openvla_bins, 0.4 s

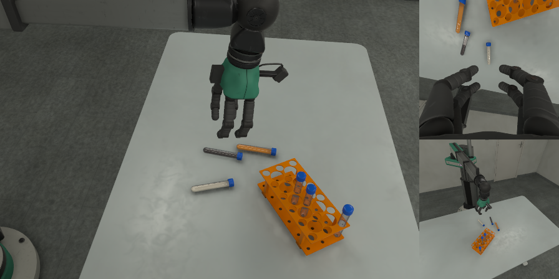R 35 -33 780, -16 71 68, 19 70 -69, 36, tips 18 -26 146, 18 26 146, -18 26 146, -18 -26 146. Camera 745, 0 -70 -72

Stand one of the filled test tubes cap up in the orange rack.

128 151 151 128 128 128 74 128 128 128 128 128 128 128 128 128 128 128 128
